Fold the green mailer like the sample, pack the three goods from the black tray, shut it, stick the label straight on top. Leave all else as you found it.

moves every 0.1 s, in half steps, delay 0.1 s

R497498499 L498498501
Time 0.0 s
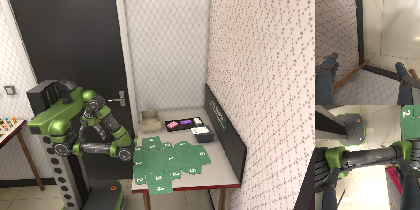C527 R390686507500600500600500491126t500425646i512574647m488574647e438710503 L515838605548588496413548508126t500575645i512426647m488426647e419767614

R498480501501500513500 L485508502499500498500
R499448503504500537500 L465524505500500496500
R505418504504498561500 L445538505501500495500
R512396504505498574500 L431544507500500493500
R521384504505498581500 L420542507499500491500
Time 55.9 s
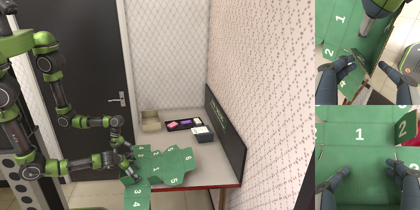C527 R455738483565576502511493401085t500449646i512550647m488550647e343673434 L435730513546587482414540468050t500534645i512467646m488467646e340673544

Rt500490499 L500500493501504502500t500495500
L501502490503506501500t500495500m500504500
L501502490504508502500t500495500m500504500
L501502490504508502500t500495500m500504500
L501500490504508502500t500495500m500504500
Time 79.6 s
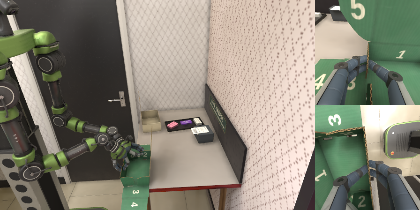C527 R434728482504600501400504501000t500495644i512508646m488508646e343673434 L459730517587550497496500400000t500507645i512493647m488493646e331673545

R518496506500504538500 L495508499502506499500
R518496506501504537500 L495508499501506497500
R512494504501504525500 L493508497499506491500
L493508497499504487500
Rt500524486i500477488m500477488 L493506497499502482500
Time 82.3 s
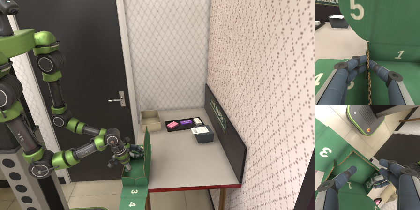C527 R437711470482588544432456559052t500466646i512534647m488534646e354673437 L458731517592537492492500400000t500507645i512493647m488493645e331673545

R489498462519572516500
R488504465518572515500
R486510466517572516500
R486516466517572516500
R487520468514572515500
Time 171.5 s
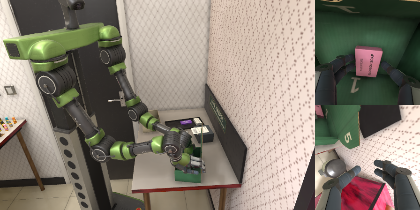C527 R537693436576564506563427473030t500476645i512523646m488523646e424665450 L538738500520598493519503598062t500541645i512461646m488463647e457664538

L498468501i500501500
L498452501i500503500
L497430514
L496406533501498502500
L497396560501496502500
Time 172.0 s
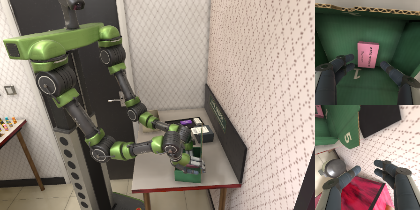C527 R537693436576564506563427473030t500476645i512523646m488523646e424665450 L538729501520598494519503598060t500539645i512462647m488463647e455665539

L498402585501492502500
L498424609501490502500
L500444624499488503500
L501466633499488503500
L501484637499486503500
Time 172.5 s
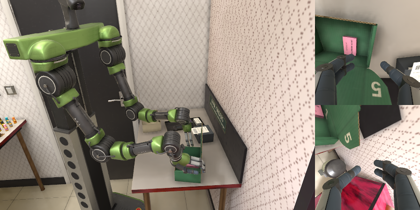C527 R537693436576564506563427473030t500476645i512523646m488523646e424665450 L538711522519598494513503599059t500539645i512462647m488463647e451668548

L502498639501486502500
L502506639501486502500
L501512637501486502500
L501516637501484502500
L501520637502484503500
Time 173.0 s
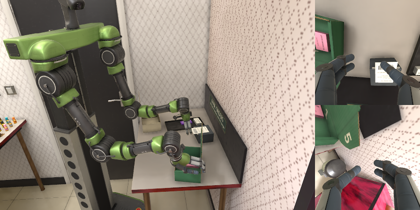C527 R537693436576564506563427473030t500476645i512523646m488523646e424665450 L539711553517598496502504600059t500539645i512462647m488463647e446671557

L503524636500484504500
L503526636500486504500
L503526636500486504500
L502526634502486503500
L502526634502484503500
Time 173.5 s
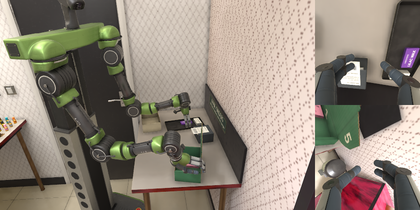C527 R537693436576564506563427473030t500476645i512523646m488523646e424665450 L540717583514599497491505599059t500539645i512462647m488463647e447671563

L502526634500484504500
L502524634500484504500
L503522624500486504500
L503518608503488505500
L501512579502492503500
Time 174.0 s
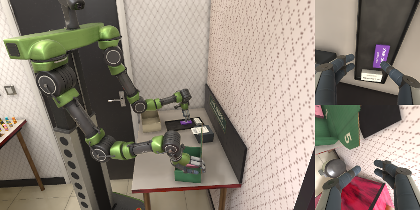C527 R537693436576564506563427473030t500476645i512523646m488523646e424665450 L541723613511599498479504598059t500539645i512462647m488463647e455668571

L500504542
L497500514
hold
hold
hold
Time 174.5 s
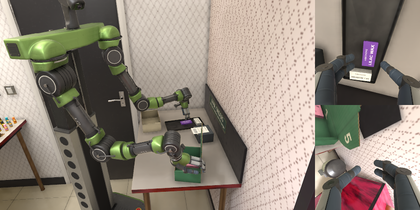C527 R537693436576564506563427473030t500476645i512523646m488523646e424665450 L541724621509600499476504597059t500539645i512462647m488463647e459666575

L501520502t500499500i500501500m500501500
L502544503500502500500t500494500i500505500m500505500
L503554505t500499500i500501500m500501500
L502550503500504500500t500493499i500506499m500506499
L501538502t500500501i500501500m500501500
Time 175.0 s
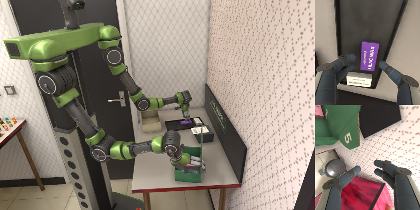C527 R537693436576564506563427473030t500476645i512523646m488523646e424665450 L542732621509600499477503597054t500536645i512464647m488465647e460666575

L499530498i500501500
L497526499
L497522499
L497514499
Lt500500499
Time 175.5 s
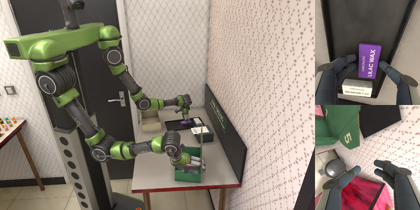C527 R537693436576564506563427473030t500476645i512523646m488523646e424665450 L542738622509600499478503598052t500535646i512466647m488466647e461665576

hold
hold
hold
Lt500496501i500504500m500504500
Li500505500m500505500
Li500505500m500505500
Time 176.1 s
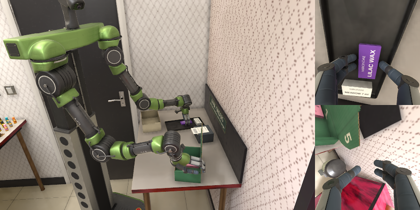C527 R537693436576564506563427473030t500476645i512523646m488523646e424665450 L542738622509600499478503598050t500535645i512467647m488468647e461665576

Lt500495500i500505500m500505500
Lt500495500i500505500m500505500
Lt500495500i500505500m500505500
Lt500497499i500502499m500502499
Lt500492498i500506498m500506498
Lt500486496i500510497m500509497
Lt500485496m500510497
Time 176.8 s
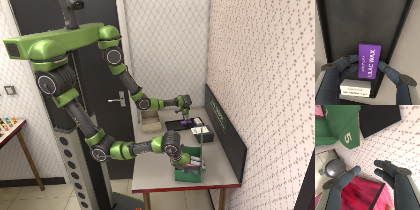C527 R537693436576564506563427473030t500476645i512523646m488523646e424665450 L542739622509600499478503598041t500531645i512473646m488473646e461665576

L496502498i500511498m500511498
L496490498
L496476498
L497458499t500487497i500511497m500511497
L497446499
L497434499
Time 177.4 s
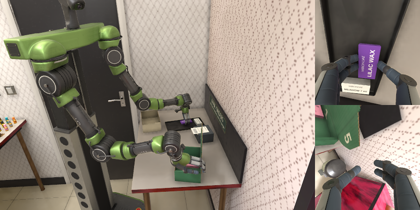C527 R537693436576564506563427473030t500476645i512523646m488523646e424665450 L542736621509600499478503598040t500530644i512473647m488473647e460666576

L497432499
L497450499
hold
hold
hold
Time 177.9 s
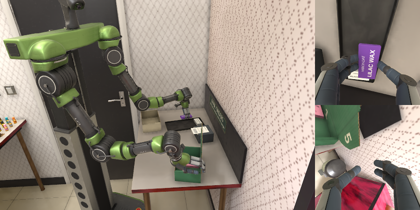C527 R537693436576564506563427473030t500476645i512523646m488523646e424665450 L542724621509600499479503598040t500530645i512473646m488473646e460666575

L499486452502510499500
L500472404504520500500
L497462368505528497500
L493458361503528498500
L486460361501526497500
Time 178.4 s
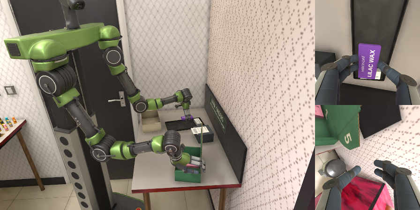C527 R537693436576564506563427473030t500476645i512523646m488523646e424665450 L543721609509600500488501599040t500530645i512473646m488473646e455668570

L482462363498524497500
L479464365497522495500
L477466366494520494500
L475468366494518494500
L474470364492518495500
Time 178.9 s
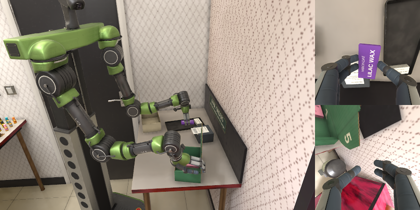C527 R537693436576564506563427473030t500476645i512523646m488523646e424665450 L539712578513599498506501600040t500530645i512473646m488473646e446671563

L471472363492516495500
L471476363491514494500
L472482362492512495500
L472490362492510495500
L477498362493508497500
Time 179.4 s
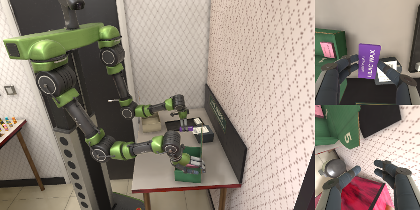C527 R537693436576564506563427473030t500476645i512523646m488523646e424665450 L534707547516598492518505598040t500530645i512473646m488473646e441672559

L481510362495506499500
L490526364
L497542368499502503500
L513564382502498508500
L525578398507496512500
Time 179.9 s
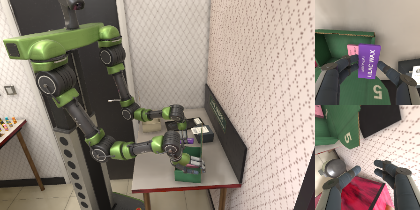C527 R537693436576564506563427473030t500476645i512523646m488523646e424665450 L530711517517598489522507597040t500530645i512473646m488473646e445670551

L533582424508494514500
L532576448508494514500
L521566473505494509500
L508554490
L500540500
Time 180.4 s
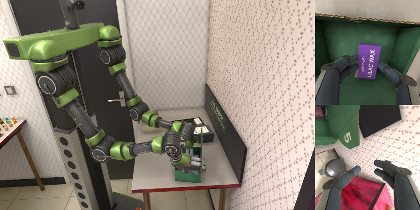C527 R537693436576564506563427473030t500476645i512523646m488523646e424665450 L537728500508600495518503598040t500530645i512473646m488473646e460663537

L497530502
L497522502
L498518501
hold
hold
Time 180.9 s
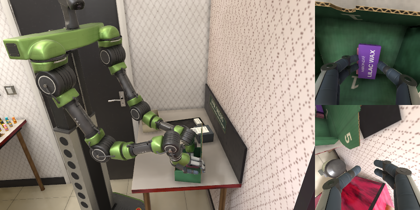C527 R537693436576564506563427473030t500476645i512523646m488523646e424665450 L537735500508600495517503598040t500530645i512473646m488473646e461662536

hold
R501500502 Lt500490498i500508498m500508498
Lt500497500i500503500m500503500
Lt500501500i500499500m500499500
Lt500502500i500498500m500498500
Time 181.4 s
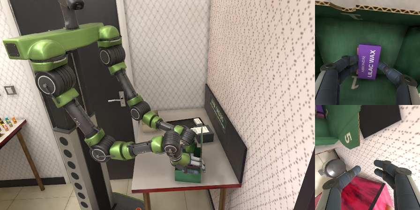C527 R537693436576564506563427473030t500476645i512523646m488523646e424664450 L537735500508600495517503598041t500531645i512473645m488473646e462662536

Lt500503500i500496501m500496500
Lt500503500i500495501m500496500
Lt500513500i500483502m500486500
Lt500520500i500471501m500479500
Li500465500m500479500
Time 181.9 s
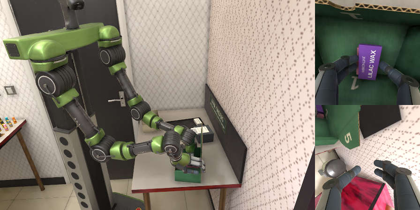C527 R537693436576564506563427473030t500476645i512523646m488523646e424665450 L537735500508600495517504598050t500537645i512471645m488467646e462662536

Lt500511500i500483499
Li500497500
Li500504501
hold
hold
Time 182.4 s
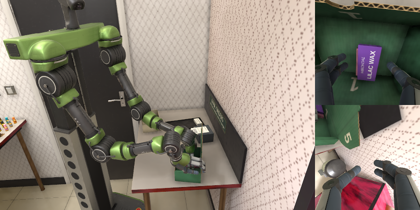C527 R537693436576564506563427473030t500476645i512523646m488523646e424665450 L537736500508600495517503598092t500555645i512444646m488447646e461662536

L498496501
L498494501
L498492501
L498486501
L498476501
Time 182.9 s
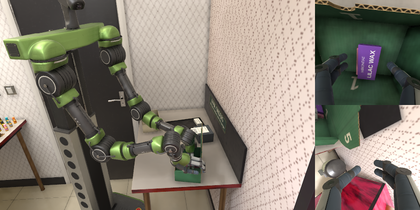C527 R537693436576564506563427473030t500476645i512523646m488523646e424665450 L537735500508600495517503598091t500555645i512446647m488447646e461662536

L498460501
L498444504
L500414519502504496500
L505390539503508493500
L511386568503508489500
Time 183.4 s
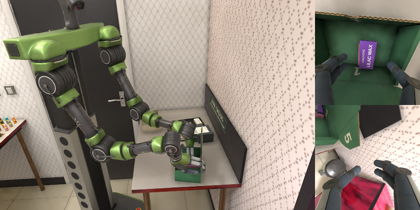C527 R537693436576564506563427473030t500476645i512523646m488523646e424665450 L537723501509599496519502598091t500555645i512446647m488447646e460663537

L518398595501506490500
L522422618499500491500
L529442632499496494500
L531464640499492494500
L532478642497490495500
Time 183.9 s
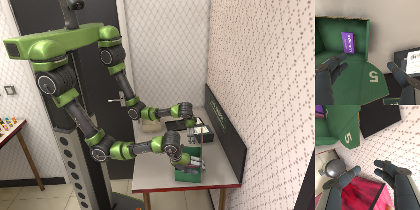C527 R537693436576564506563427473030t500476645i512523646m488523646e424665450 L542704524516599495520502598091t500555645i512446647m488447646e455667547

L531494643498490497500
L531502643498488497500
L531510643498486497500
L532516642498484497500
L532522642498484497500
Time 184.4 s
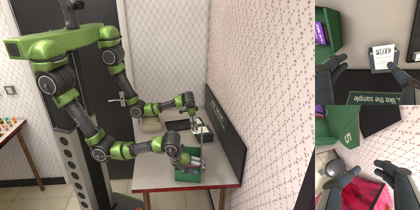C527 R537693436576564506563427473030t500476645i512523646m488523646e424665450 L550704556518598494512504599091t500555645i512446647m488447646e455668557

L531526640499482498500
L530530638499482498500
L532532637501480497500
L529538637502480499500
L530542634503478498500
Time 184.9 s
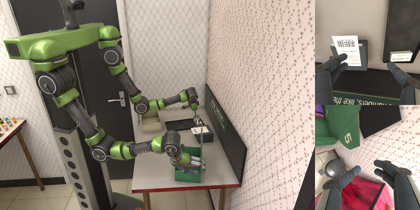C527 R537693436576564506563427473030t500476645i512523646m488523646e424665450 L558710587520598495498506600091t500555645i512446647m488447646e460666565

L529546632504478500500
L527548629504476500500
L522544613506478499500
L516536588506482499500
L509522553504488500500
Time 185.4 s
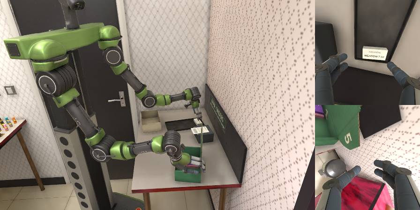C527 R537693436576564506563427473030t500476645i512523646m488523646e424665450 L564721616520598501481503598091t500555645i512446647m488447646e472660575

hold
hold
L496496498502500499500
hold
hold
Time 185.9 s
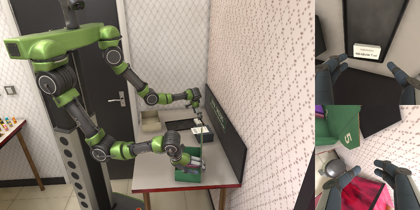C527 R537693436576564506563427473030t500476645i512523646m488523646e424665450 L565723621520598503477502597091t500555645i512446647m488447646e475658578

L501520495
L503540489500502500500
L503546489
L502538492
L500528496
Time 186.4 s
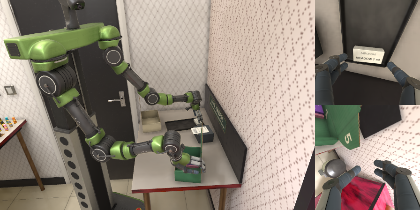C527 R537693436576564506563427473030t500476645i512523646m488523646e424665450 L566730619520598503478502598091t500555645i512446647m488447646e477657578

L496524498
L496522498
L497522499
L497522499
L497520499
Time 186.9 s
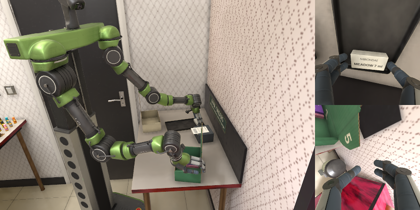C527 R537693436576564506563427473030t500476645i512523646m488523646e424665450 L566736619520598503478502598091t500555645i512446647m488447646e479655578

hold
L496504498
hold
hold
L496498498500502500500
Lt500495500i500504500m500505500
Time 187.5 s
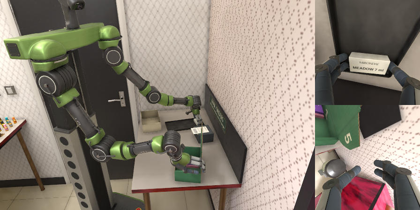C527 R537693436576564506563427473030t500476645i512523646m488523646e424665450 L566738619520598503478502598091t500555645i512446647m488447646e480655578

L497498499t500494500i500505500m500506500
Lt500494500
Lt500494500i500505500m500506500
Lt500499500i500505500m500501500
Li500505500
Li500506500
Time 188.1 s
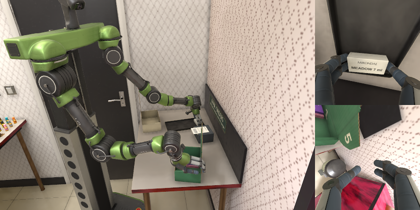C527 R537693436576564506563427473030t500476645i512523646m488523646e424665450 L566738619520598502479502598081t500549645i512450646m488451646e480655578

Lt500498500i500501500
Lt500492500i500504500m500505500
Lt500486500i500508500m500510500
L497496499t500483499i500512500m500513500
L497484499i500513500m500513500
L497472499t500484499i500514500m500514500
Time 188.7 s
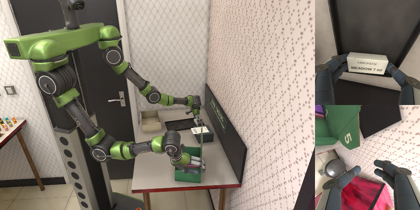C527 R537693436576564506563427473030t500476645i512523646m488523646e424665450 L566738619520598502479502598078t500547645i512452646m488452646e480655578

L497456499
L496444498
L497434499
L496432498
L499450498
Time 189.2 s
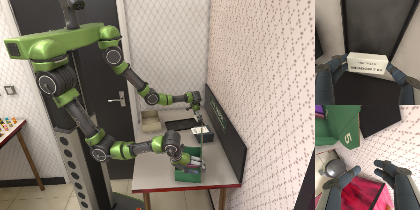C527 R537693436576564506563427473030t500476645i512523646m488523646e424665450 L566728619520598503479502598078t500547645i512452646m488452646e476657577

L499474498
hold
hold
L483478457501506502500
L466460413503512501500
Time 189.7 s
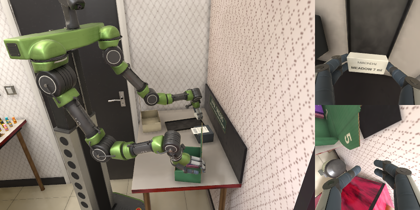C527 R537693436576564506563427473030t500476645i512523646m488523646e424665450 L566723619520598502479502598078t500547645i512452646m488452646e476657577

L455450380504516502500
L454448371503518501500
L458452369501518502500
L459458371498518501500
L461462370498516501500
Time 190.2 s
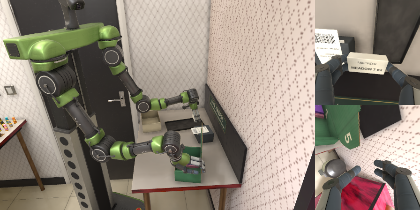C527 R537693436576564506563427473030t500476645i512523646m488523646e424665450 L558713593520598502492499600078t500547645i512452646m488452646e463665567

L462466368500516500500
L463470366499516498500
L464472363499516498500
L464476363497516499500
L466480364497516499500
